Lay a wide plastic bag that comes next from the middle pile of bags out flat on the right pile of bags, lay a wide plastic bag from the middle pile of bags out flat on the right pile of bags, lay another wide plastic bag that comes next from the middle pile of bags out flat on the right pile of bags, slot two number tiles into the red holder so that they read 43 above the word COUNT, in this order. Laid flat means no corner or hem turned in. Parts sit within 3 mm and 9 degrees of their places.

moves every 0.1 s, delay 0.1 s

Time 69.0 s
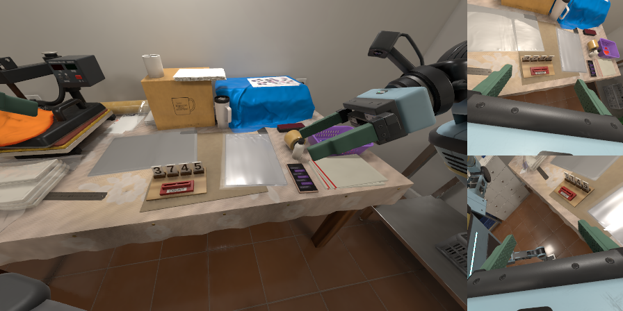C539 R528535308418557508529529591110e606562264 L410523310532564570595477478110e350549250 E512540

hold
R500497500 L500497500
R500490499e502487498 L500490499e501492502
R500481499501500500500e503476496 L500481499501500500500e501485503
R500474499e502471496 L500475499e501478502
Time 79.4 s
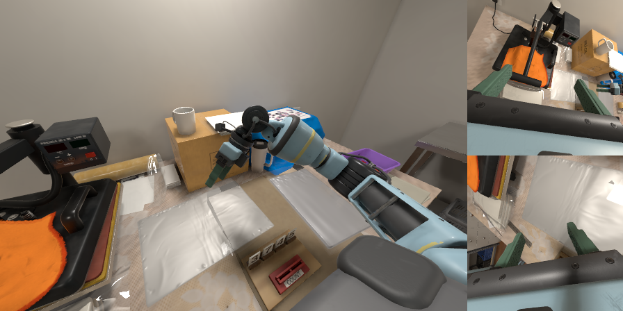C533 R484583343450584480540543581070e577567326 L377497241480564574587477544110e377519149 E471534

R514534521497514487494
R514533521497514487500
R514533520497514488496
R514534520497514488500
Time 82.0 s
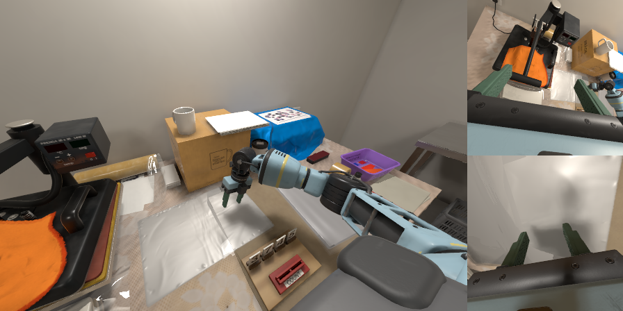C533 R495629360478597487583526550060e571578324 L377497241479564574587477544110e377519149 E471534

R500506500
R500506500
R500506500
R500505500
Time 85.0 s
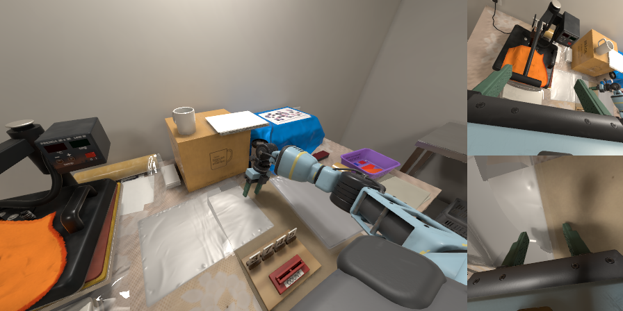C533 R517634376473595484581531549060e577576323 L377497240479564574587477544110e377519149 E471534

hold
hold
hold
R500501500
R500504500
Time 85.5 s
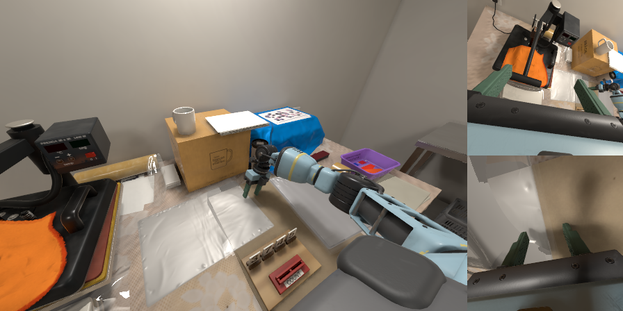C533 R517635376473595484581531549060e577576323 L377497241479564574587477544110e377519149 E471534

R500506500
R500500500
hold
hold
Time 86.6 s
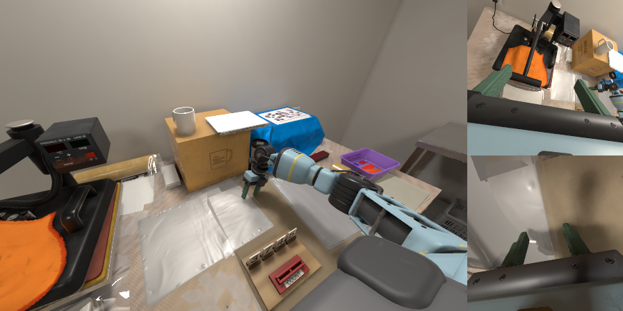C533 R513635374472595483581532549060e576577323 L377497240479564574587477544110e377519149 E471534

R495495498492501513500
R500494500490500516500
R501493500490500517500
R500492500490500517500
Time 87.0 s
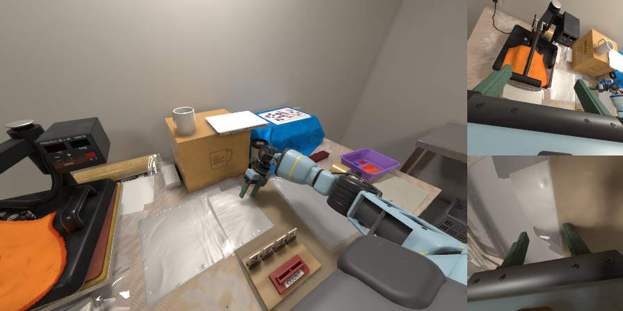C533 R512632373453583472572555543060e576579322 L377497240479564574587477544110e377519149 E471534

R501492501490500516500
R501493501490500516500
R501493502490500516500
R502493501491500513500
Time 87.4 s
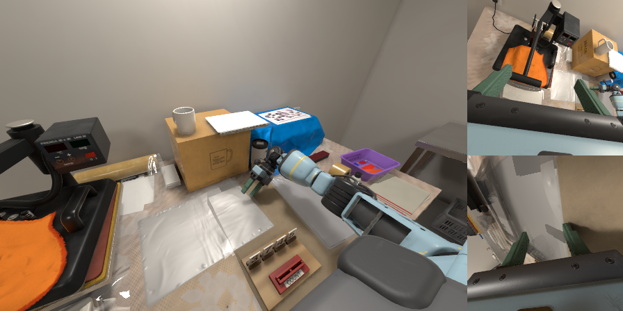C533 R512629374434564461555577533060e570580323 L377497240479564574587477544110e377519149 E471534

R501494500494500510500
R500496500497500505500
hold
R500500500
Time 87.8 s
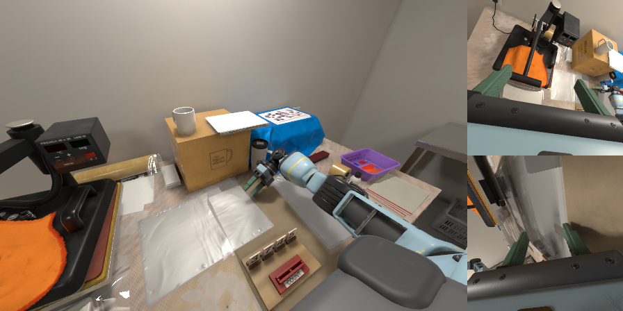C533 R512627374429555457548583528060e567580324 L377497240479564574587477544110e377519149 E471534

R501501500500500500460
R500501500500500500460
R500500500500500500460
R500500500500500500460
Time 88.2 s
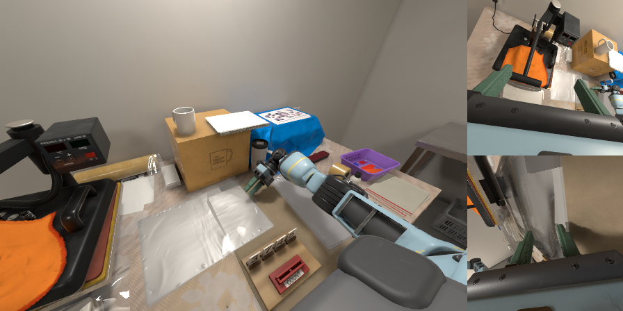C533 R512628374429555457548583528027e567580324 L377497240479564574587477544110e377519149 E471534

R500500500500500500473
hold
hold
hold
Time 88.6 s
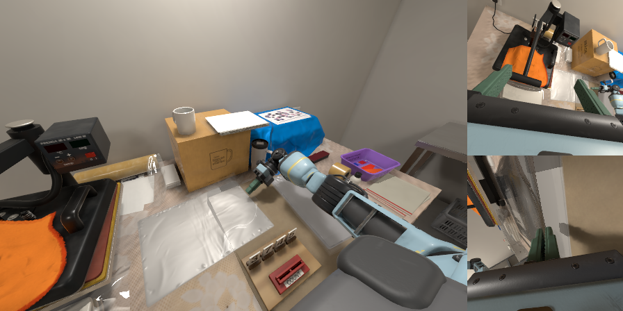C533 R513628374429555457548583528004e567580324 L377497241479564574587477544110e377519149 E471534

hold
hold
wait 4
R500500500500500500540
R500500500500500500540
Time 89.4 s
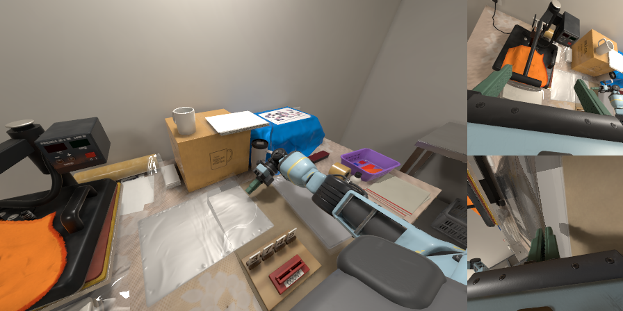C533 R512627374429555457548583528004e567580324 L377497241479564574587477544110e377519149 E471534

R500500500500500500540
R500500500500500500539
hold
hold
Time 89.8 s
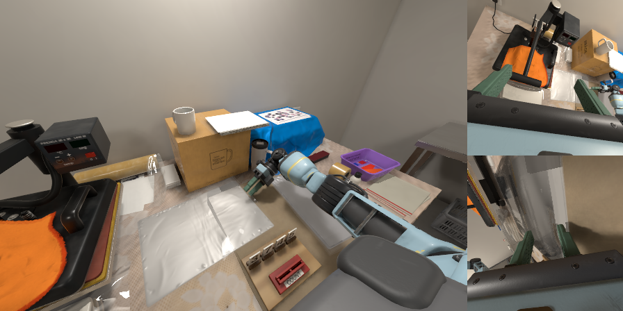C533 R512627374429555457548583528057e567580324 L377497241479564574587477544110e377519149 E471534

hold
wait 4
R501500501
R502500502
R505501503
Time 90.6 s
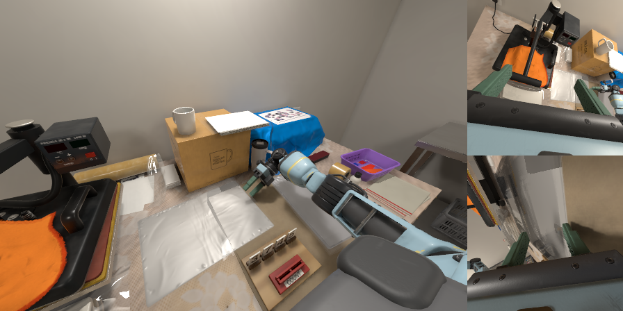C533 R513628374429555457548583528060e566579324 L377497240479564574587477544110e377519149 E471534

R508501505
R509501506
R509501505
R508500503500500499500
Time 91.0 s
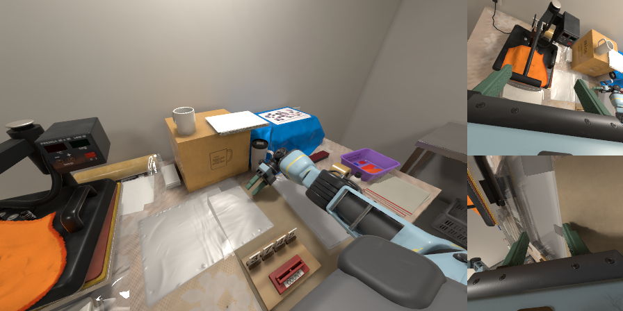C533 R517628376428555457547583528060e560575326 L377497240479564574587477544110e377519149 E471534

R505499502e490492503
R503500501e492494502
hold
hold
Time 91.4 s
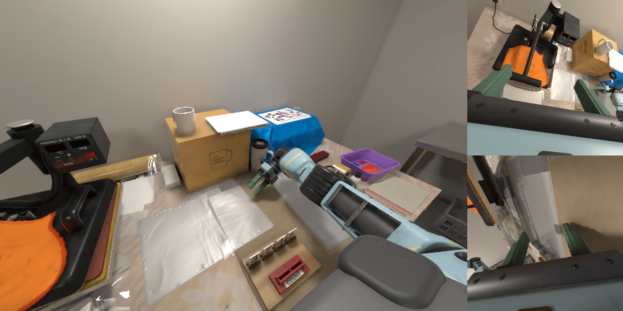C533 R518628377429556457548583528060e557573327 L377497241479564574587477544110e377519149 E471534

hold
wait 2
R497499500501500498500e517509496
R493497498502500496500
R491492495504500494500
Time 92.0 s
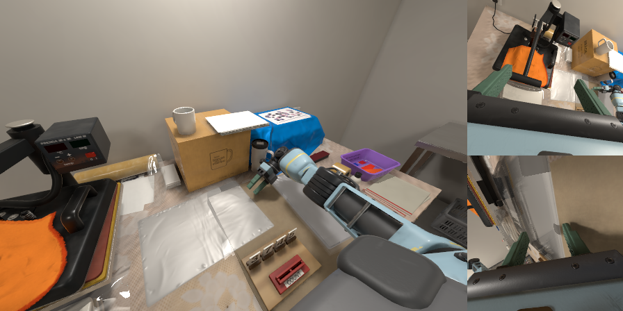C533 R517627377431559458551581530060e564576325 L377497241480564574587477544110e377519149 E471534

R487489491505500493500
R485487490506500492500
R481485488507500489500
R478483486508500487500
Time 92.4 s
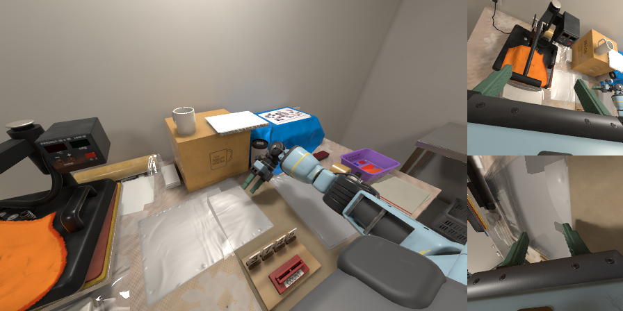C533 R510622373440571464561570536060e576578322 L377497241480564574587477544110e377519149 E471534

R478485486509500486500
R480490488509500485500
R484497491509500485500
R487503492509500486500
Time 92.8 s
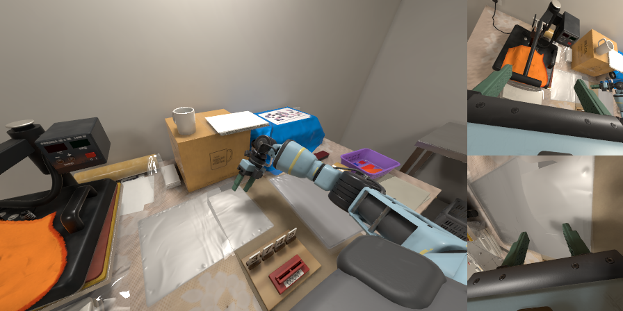C533 R502618367458587475575549544060e576575324 L377497241479564574587477544110e377519149 E471534

R488507493509499487500
R489510494508499488500
R491513494506500490500
R493516495504500493500
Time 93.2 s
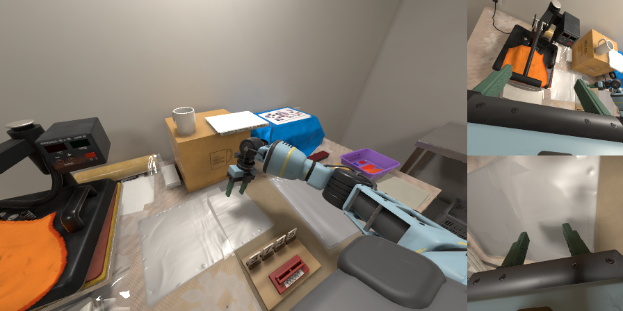C533 R497622365474595485582530549060e571574325 L377497241479564574587477544110e377519149 E471534

R494519496
R495520497500500499500
R497515498
R499509499
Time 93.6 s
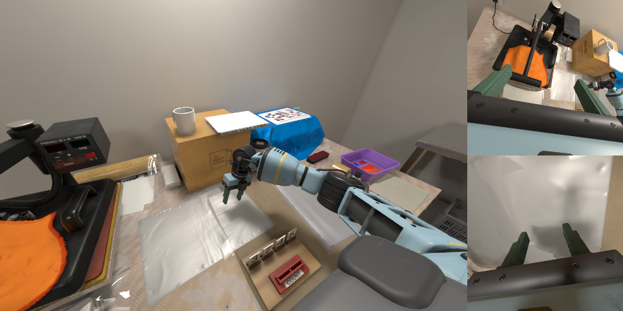C533 R495630363478596486583526549060e569577324 L377497241479564574587477544110e377519149 E471534

R499504499
hold
R500500500
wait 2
R500503500
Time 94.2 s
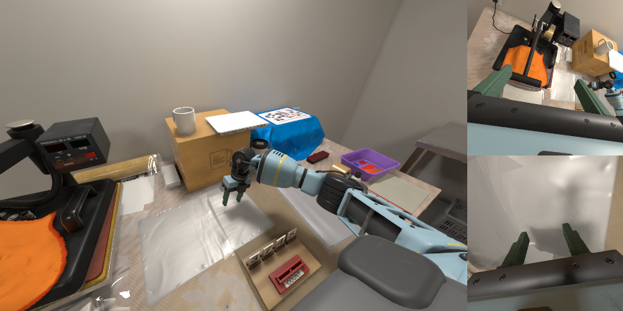C533 R495631363477596486583526549060e569578324 L377497241479564574587477544110e377519149 E471534

R500505500
R500506500
R500506500
R500500500
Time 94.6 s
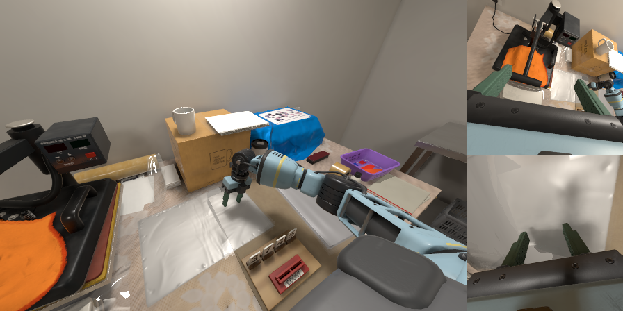C533 R495632363477596487583526549060e568578324 L377497241479564574587477544110e377519149 E471534

hold
hold
hold
hold
hold
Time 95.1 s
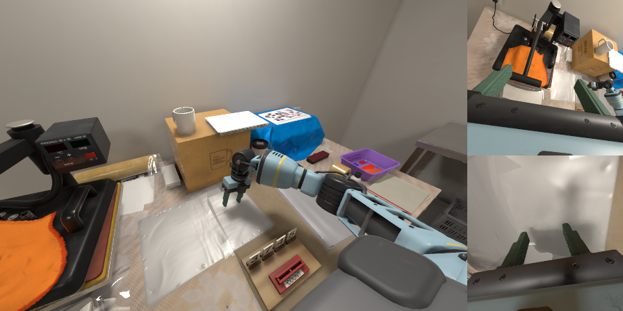C533 R495632363478597486583526549060e568578324 L377497241480564574587477544110e377519149 E471534

R500500500
R501500500501500500500
R507500504
R512500507
R509500506
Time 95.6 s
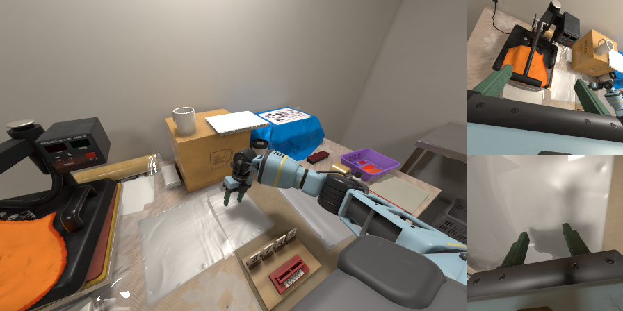C533 R497632365478597487583526550060e570578324 L377497241480564574587477544110e377519149 E471534

hold
hold
hold
hold
R499500499
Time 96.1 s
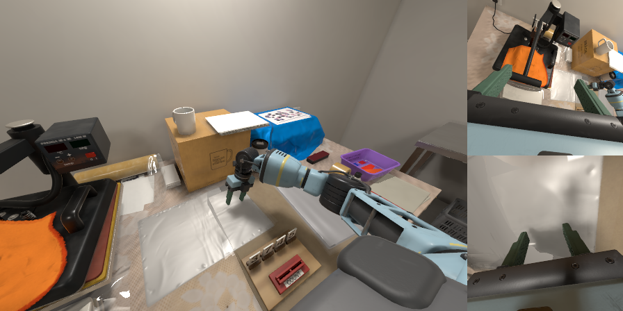C533 R498632365478597487583526549060e570578324 L377497241479564574587477544110e377519149 E471534

R498499499
R499495499
R503491502
R518493511499500501500
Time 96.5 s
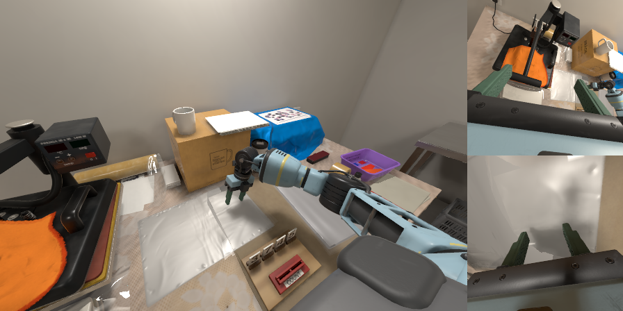C533 R498630365478597487583526549060e571577324 L377497241480564574587477544110e377519149 E471534

R533498520498500503500
R541501524498500503500
R538502522498500502500
R527509516499500501500
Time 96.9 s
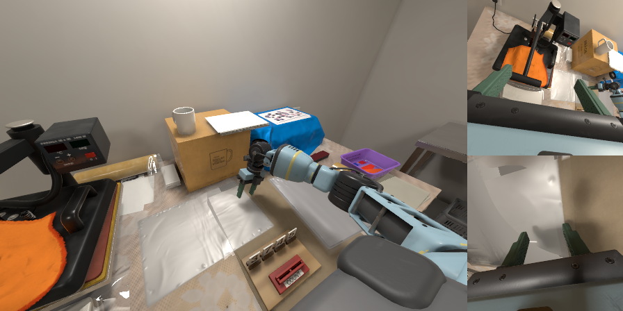C533 R514630374474595484582530549060e577575324 L377497241479564574587477544110e377519149 E471534

R514517508
R505516502
R501509501
hold
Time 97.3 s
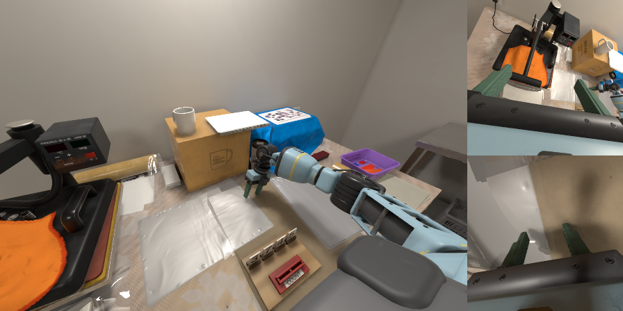C533 R518635376474595484582531549060e577576323 L377497241480564574587477544110e377519149 E471534

hold
hold
R490500494
R483499489499500502500
R486497492496500507500
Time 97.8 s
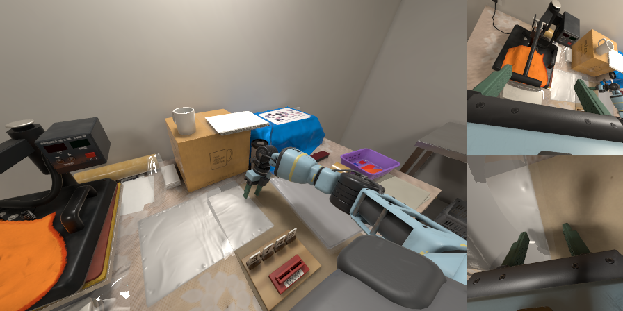C533 R515635375474595484582531549060e577577323 L377497241479564574587477544110e377519149 E471534

R495495497492500513500
R500494500490500516500
R501493500490500517500
R500493500490500517500
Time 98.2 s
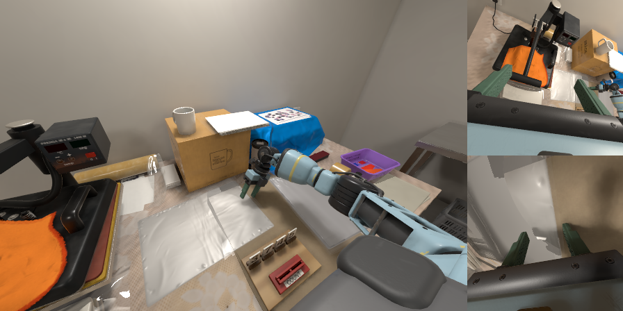C533 R513633373456586474574551544060e577579322 L377497241479564574587477544110e377519149 E471534

R500493500490500516500
R501492501490500516500
R501492501490500516500
R501493501492500513500
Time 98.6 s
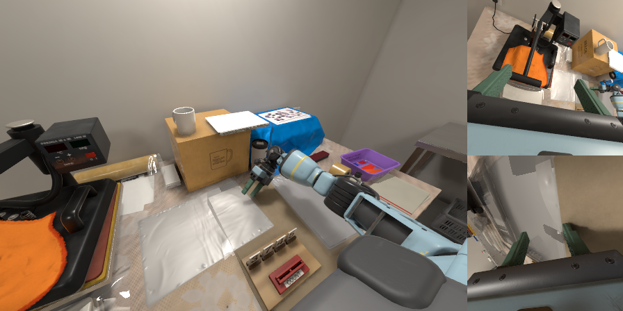C533 R513630374437568462558574535060e572580322 L377497241479564574587477544110e377519149 E471534

R500494501494500510500
R501496500496500506500
R500499500
hold
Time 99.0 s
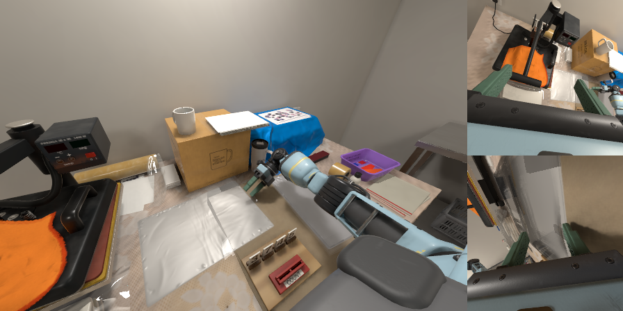C533 R513628374428555457547583529060e568580323 L377497241479564574587477544110e377519149 E471534

R500500500500500499460
R500500500500500499460
R500501500500500500460
R500501500500500500460
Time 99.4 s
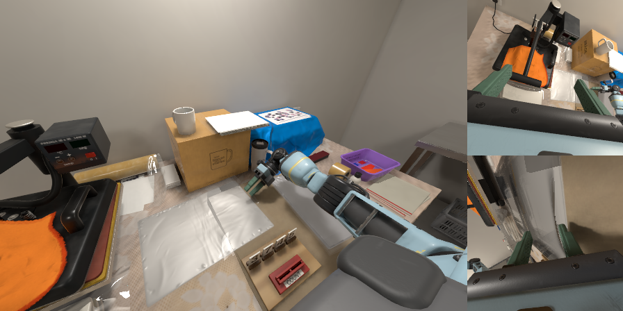C533 R513628374429556457548583529033e567580324 L377497241479564574587477544110e377519149 E471534

R500500500
hold
hold
hold
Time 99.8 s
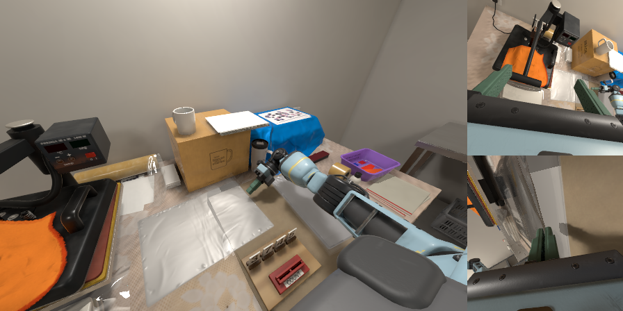C533 R513628374429556457548583529003e567580324 L377497241479564574587477544110e377519149 E471534

hold
hold
R500494500501500499500
R500487500502500496500
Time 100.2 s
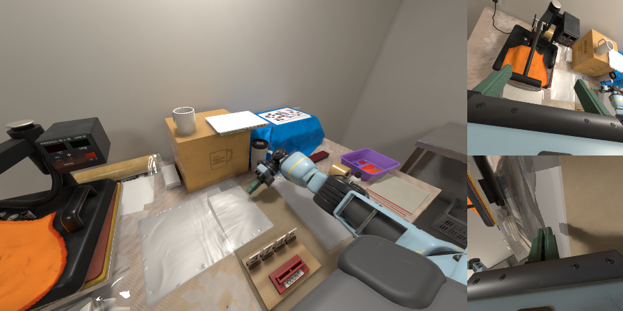C533 R513627374429556457548583529003e569580323 L377497241479564574587477544110e377519149 E471534

R500477500504500493500
R499467499506500491500
R498458499508500488500
R498453499509500486500
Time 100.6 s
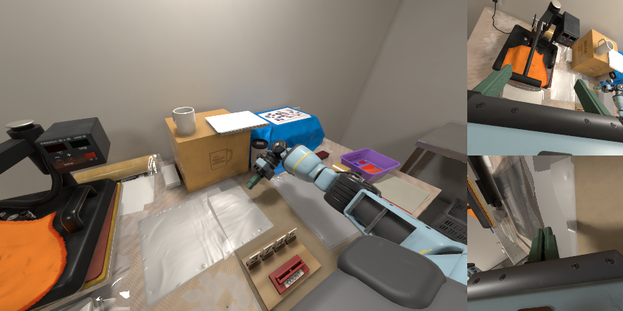C533 R513616374436567462557574534003e578575323 L377497241479564574587477544110e377519149 E471534

R497450498509500486500
R496450497508500487500
R495449497507500488500
R495449497506500489500
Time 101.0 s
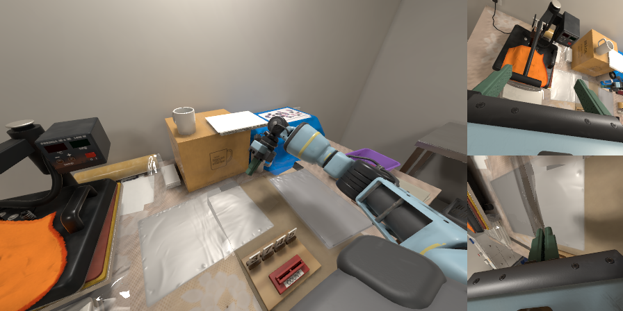C533 R511594373451583472571556542003e580564326 L377497241479564574587477544110e377519149 E471534

R496449497505500491500
R498448496504501492500
R500447496504502494500e495465505
R502447496503503495500e500458502
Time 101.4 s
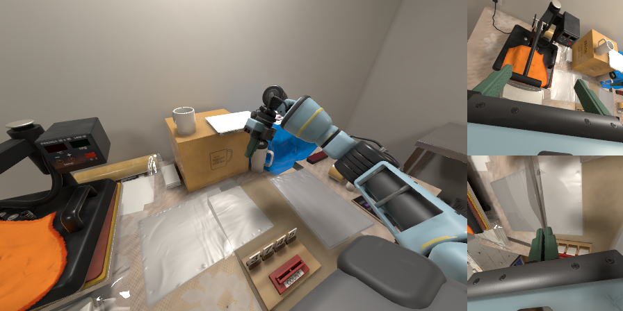C533 R510572371463590479578543545003e577551329 L377497241479564574587477544110e377519149 E471534

R506447495502504496500e503457499
R508449494501505497500e505458496
R512448493501507497500e509457493
R516450491501508498500e511461490
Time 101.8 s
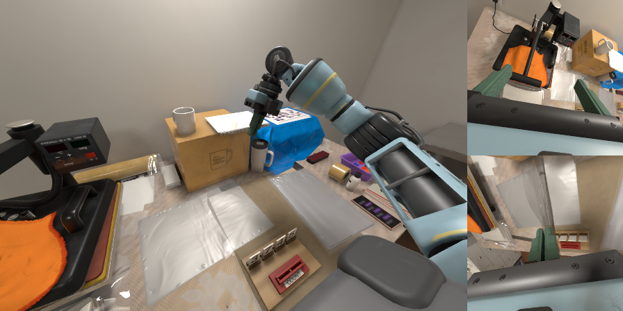C533 R513549368466593484583537541003e579532328 L377497241479564574587477544110e377519149 E471534

R519452490501509499500e515465487
R521456489500511499500e514471487
R523459491500513500500e516475486
R524466494500514500500e516482487
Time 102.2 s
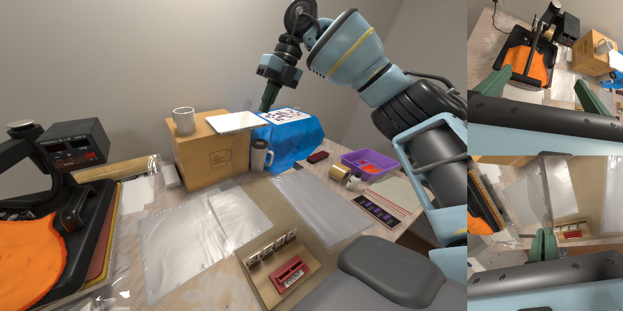C533 R521528364466593490589536528003e585518322 L377497240480564574587477544110e377518149 E471534

R525477499500515500500e515489490
R525486503500516500500
R526491506500518500500
R527494507500519500500
